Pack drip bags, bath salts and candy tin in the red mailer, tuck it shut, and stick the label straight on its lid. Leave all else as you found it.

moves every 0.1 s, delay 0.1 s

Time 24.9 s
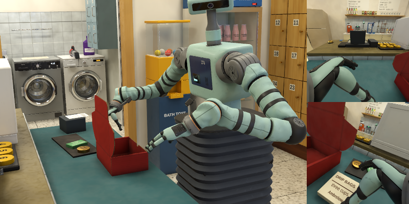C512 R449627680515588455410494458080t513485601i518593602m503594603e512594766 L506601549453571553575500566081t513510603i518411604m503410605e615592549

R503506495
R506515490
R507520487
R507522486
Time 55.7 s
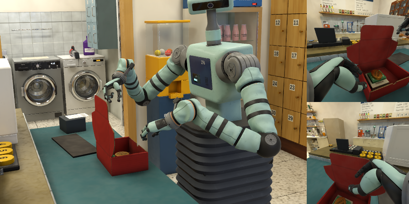C512 R458577639526571435407500463009t513523604i513553604m505536562e485594731 L496610599472571565592500540020t513477604i518445605m504444605e596608560

R470469500499499499500m500500501 L493521529i500498500
R464483494 L494522523500501500500
R470494492 L495518516
R479499493500501501500 L497511510
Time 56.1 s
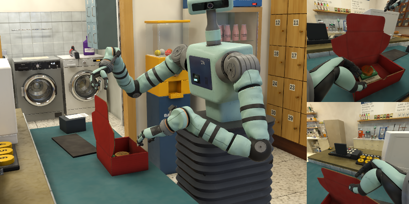C512 R444568637528570435408501461013t513521604i513557605m505536562e477586727 L492619610474571566593500538022t513478605i518444605m504444605e593614569

R490501496 L500505505
R498500499 L501500502
hold
hold
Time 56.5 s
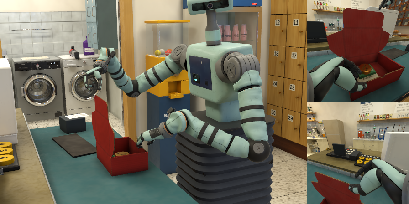C512 R442569636527571434407500462013t513521604i513558605m505536562e477585726 L492621611474571565593500538022t513478605i518443605m504444605e593615570

hold
hold
L501499500
R502498500 L501499500
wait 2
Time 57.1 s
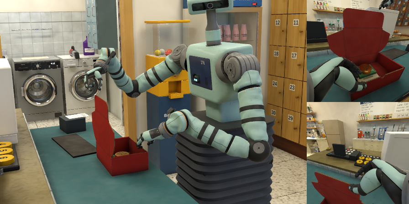C512 R442569636527571434407500462013t513521604i513558605m505536562e477586726 L492621611473571565593500538022t513478605i518443605m504444605e593615570

R501499500
hold
R502502497 L499502503
R504508491e504509490 L497508508
R506513486 L496512512
R508516484 L496514515
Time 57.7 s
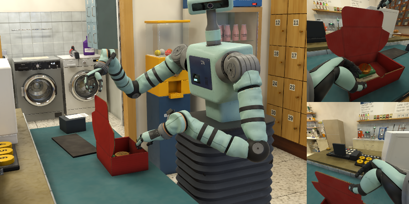C512 R443572633527571434407500462013t513521604i513558605m505536562e478589722 L491624613474571565593500538022t513478605i518443605m504444605e592616573

R508516484 L496515515
R507514486 L496513514
R505510490 L497508510
R502504495 L499503504
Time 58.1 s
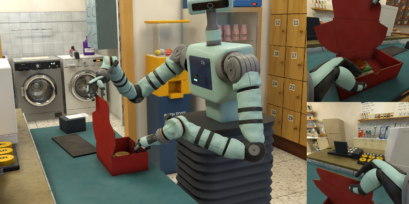C512 R445579627527571434407500462013t513521604i513558605m505536562e481593719 L488630619474571565593500538022t513478605i518443605m504444605e591618579

hold
L501499500
Rt500505500i500496500 Lt500494500i500505500m500505500
hold
Rt500505500i500496500 Lt500494500i500505500m500505500
